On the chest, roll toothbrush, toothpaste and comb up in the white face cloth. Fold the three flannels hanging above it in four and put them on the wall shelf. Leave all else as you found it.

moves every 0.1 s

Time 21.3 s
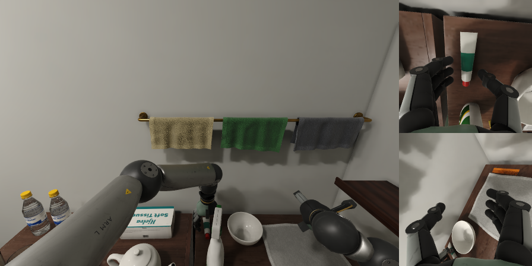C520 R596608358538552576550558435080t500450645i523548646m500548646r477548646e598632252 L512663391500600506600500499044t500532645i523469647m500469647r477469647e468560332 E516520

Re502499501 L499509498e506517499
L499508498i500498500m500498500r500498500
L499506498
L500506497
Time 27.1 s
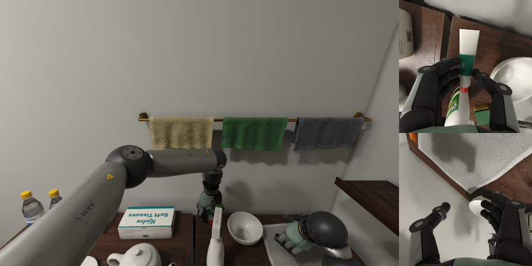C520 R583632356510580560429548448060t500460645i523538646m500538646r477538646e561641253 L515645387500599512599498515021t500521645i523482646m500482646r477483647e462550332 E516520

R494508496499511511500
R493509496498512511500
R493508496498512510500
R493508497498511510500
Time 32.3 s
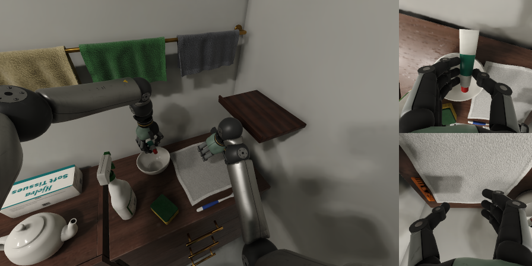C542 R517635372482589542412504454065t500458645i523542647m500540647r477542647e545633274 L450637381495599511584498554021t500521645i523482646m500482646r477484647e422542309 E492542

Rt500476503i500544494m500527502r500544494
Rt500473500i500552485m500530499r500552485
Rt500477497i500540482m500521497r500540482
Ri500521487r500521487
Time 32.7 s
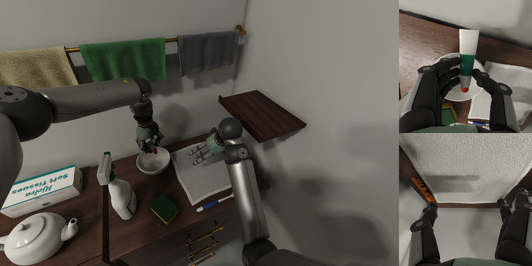C542 R517635372482589542412504454124t500430647i523597634m500572647r477597634e545633274 L450637381495599511584498554021t500521645i523482646m500482646r477484647e423542309 E492542

Ri500509493r500509493
hold
Rt500499499m500499500
R500502500t500504500m500495500
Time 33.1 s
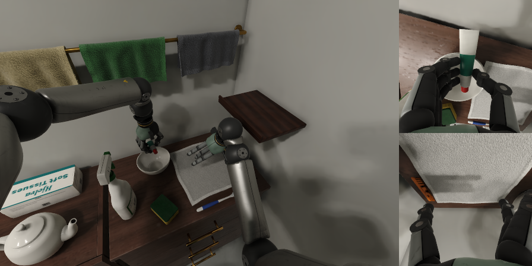C542 R517635372482589542412504454126t500426645i523603629m500573647r477603629e545633274 L450637381495599511584498554021t500521645i523482646m500482646r477484647e423542309 E492542

R500506501501501501500t500508500m500492500
R500510502t500510500m500490500
R499513503501501501500t500510499m500490499
R499514504502501501500t500508499m500490499
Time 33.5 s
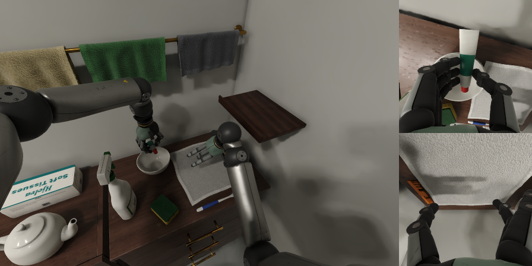C542 R517641373482588543411504455105t500437645i523603629m500560647r477603629e546634272 L450637381495599511584498554021t500521645i523482646m500482646r477484647e422542309 E492542

R500515505502501502500t500506500m500490500
R500515505501502502500t500506500m500490500
R500514505501502501500t500506500m500489500
R501513507502501501500t500508499m500488496
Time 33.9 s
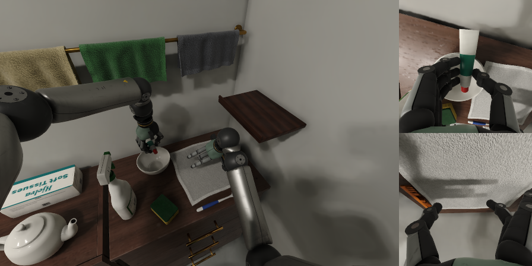C542 R517647376481587545410503457085t500444645i523603629m500547646r477603629e547635270 L450637381495599511584498554021t500521645i523482646m500482646r477484647e422542309 E492542

R502513508501501501500t500508500m500488492
R503511509t500508500m500489488
R504509510500501501500t500508498m500490488
R506506511t500509494m500497493
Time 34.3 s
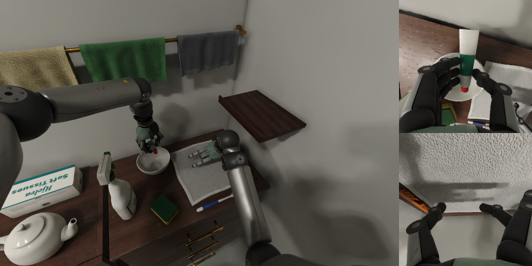C542 R518652381480587546409501458061t500453644i523603629m500532633r477603629e547635271 L450637381495599511584498554021t500521645i523482646m500482646r477484647e422542309 E492542

R509504511t500509491m500497496
R511503511t500509488m500497498
R512503511500501500500t500509488m500497499
R512502510t500508494m500498499
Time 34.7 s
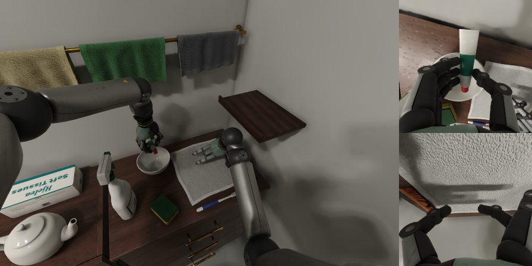C542 R523654386481587545409501459046t500466631i523603629m500529631r477603629e546633275 L450637381495599511584498554021t500521645i523482646m500482646r477484647e422542309 E492542

R512502510499500499500t500506501i500498502m500489496r500498502
R512500510t500497502i500500499m500499500r500500499
R512500510t500499498m500502501
R512501510499501500500t500500498i500501499m500504502r500501499
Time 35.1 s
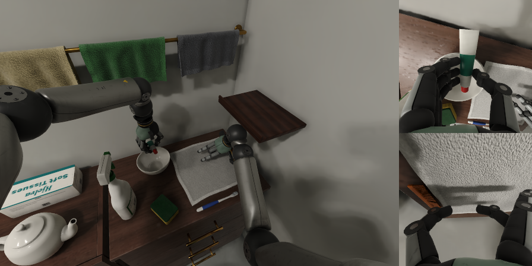C542 R528655391481588544409501459042t500467630i523600632m500527630r477600632e547632279 L450637381495599511584498554021t500521645i523482646m500482646r477484647e422542309 E492542

R512501510t500502498m500503501
R513501510499500500500i500503498r500503498
R512501511i500503497r500503497
R511501510499500499500i500502498r500502498
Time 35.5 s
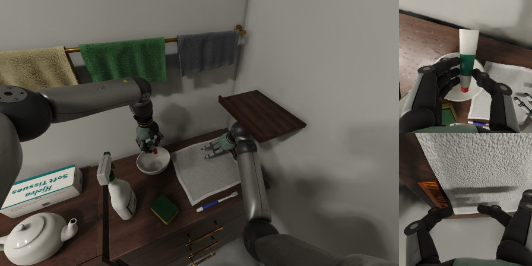C542 R533656396481588543409501459043t500469629i523602630m500529631r477602630e547629283 L450637381495599511584498554021t500521645i523482646m500482646r477484647e422542309 E492542

R512501510499501499500
R512501511498501500500
R511500511498500500500
R511501510498500499500
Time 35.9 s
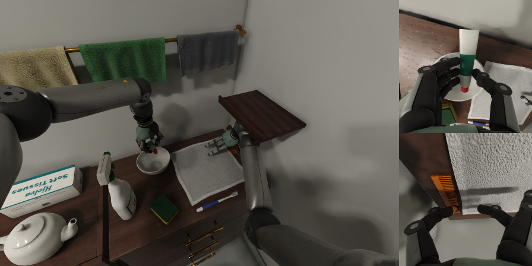C542 R539657401482590540408500460042t500469629i523603629m500529631r477603629e549626289 L450637381495599511584498554021t500521645i523482646m500482646r477484647e422542309 E492542

R512501510498501499500
R512500511498501499500
R510500510497500499500
R509499508498500499500
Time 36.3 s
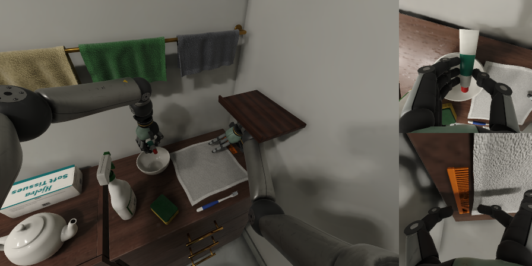C542 R543658406484592537408500460042t500469629i523603629m500529631r477603629e552622295 L450637381495599511584498554021t500521645i523482646m500482646r477484647e422542309 E492542

R507499506499501499500
hold
R501499500500500500500
hold
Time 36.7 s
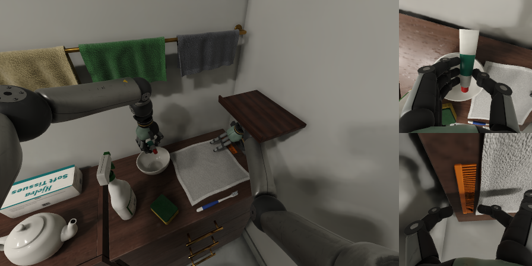C542 R545658408485592536408500461042t500469629i523603629m500529631r477603629e553620297 L450637381495599511584498554021t500521645i523482646m500482646r477484647e422542309 E492542

hold
R499500499499500500500t500503500m500499500
R499502499498500499500t500503499m500497499
R498504499497500498500t500506498i500496503m500491497r500496503
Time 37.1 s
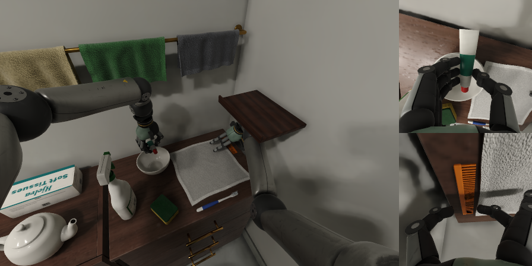C542 R545659408486593534408500461039t500471629i523603629m500527630r477602629e553620298 L450637381495599511584498554021t500521645i523482646m500482646r477484647e422542309 E492542

R498505499496500498500t500501500i500499500m500499500r500499500
R499506499495500498500t500504499i500498502m500494498r500498502
R499506500495500498500t500499501i500503498m500503502r500503498
R499505500495500498500
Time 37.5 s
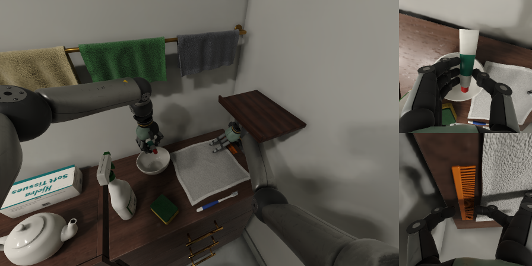C542 R544662408488596527408500461033t500473629i523604628m500524630r477602629e555617302 L450637381495599511584498554021t500521645i523482646m500482646r477484647e422542309 E492542

R499505499496500498500r500501499
R499505499497500498500
R499505499497500498500i500497503
R499505499498500498500
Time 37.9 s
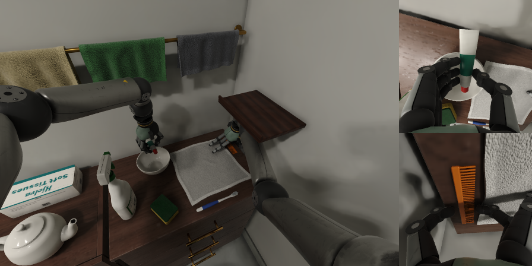C542 R544663408490597521408499461037t500472629i523606626m500526631r477602629e555613305 L450637381495599511584498554021t500521645i523482646m500482646r477484647e422542309 E492542

R500505499499500498500i500495504
Ri500495505
Ri500494505
Ri500493506
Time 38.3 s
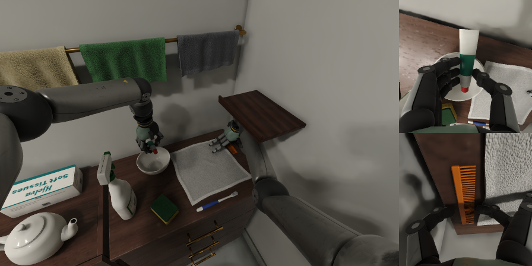C542 R544663409490597520408499461037t500472629i523605626m500526630r477603629e555612307 L450637381495599511584498554021t500521645i523482646m500482646r477484647e422542309 E492542

Ri500493506
Rt500502500i500495504m500499500
Rt500505500i500497502m500495500
R500504499i500498502
Rm500495500
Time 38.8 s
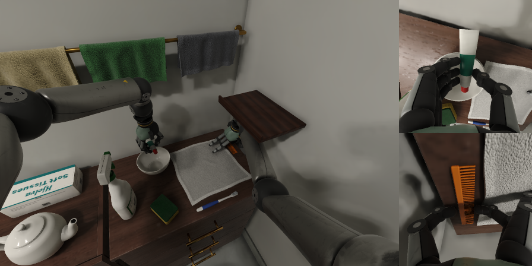C542 R544663409489597520408498461030t500475629i523605627m500523630r477603629e555612307 L450637381495599511584498554021t500521645i523482646m500482646r477484647e422542309 E492542

Rt500503500m500495500
Rm500495500
R499503498t500503500m500495500
Rt500499500m500499499
Rt500502499i500495504m500495498r500496503
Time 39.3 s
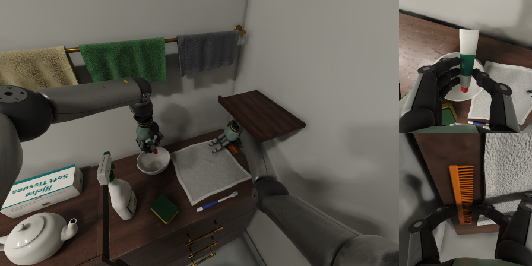C542 R544663408490597520408498461024t500477629i523605627m500518630r477602629e555612306 L450637381495599511584498554021t500521645i523482646m500482646r477484647e422542309 E492542

Rt500503499i500492507m500494498r500494505
Ri500490509r500494505
Ri500490509r500494505
Rt500504499i500490509m500495498r500494505
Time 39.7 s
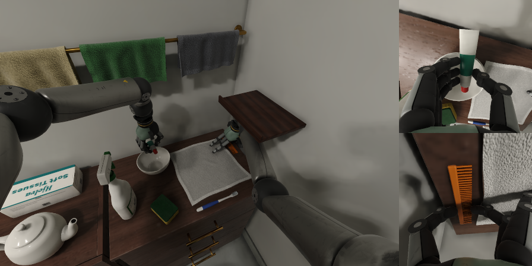C542 R544663408489597520408498461022t500477629i523603629m500517630r477595635e555612307 L450637381495599511584498554021t500521645i523482646m500482646r477484647e422542309 E492542

Rr500493505
Rr500494504
hold
Rm500494498r500495503
hold
R501504499
R501502499r500495503
R501500498
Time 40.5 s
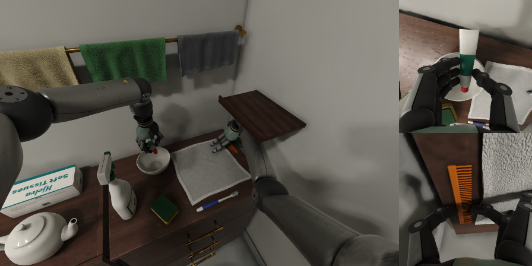C542 R544663408489597520408498461022t500477629i523602629m500517631r477590639e555612307 L450637381495599511584498554021t500521645i523482646m500482646r477484647e423542309 E492542

R501498498502500498500
R500496497503500498500t500505498i500491507r500495503
R499495496
R498495495502500499500i500492506r500497502
